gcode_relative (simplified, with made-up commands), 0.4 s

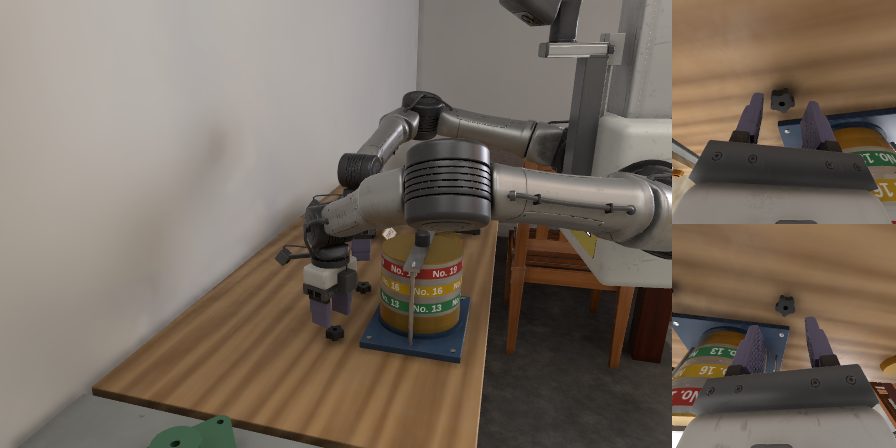R 518 -29 103, -1 0 -100, 16 -99 0, 50. L 552 162 52, 0 0 -100, -50 -87 0, 48. Base. Camera 408 1016 524, 14 -93 -33, -99 -15 -2

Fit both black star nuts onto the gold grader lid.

T1 G91 G1 X0.7 Y-0.7 Z-42.3 A-0.1 B0.0 C0.5 S49.6
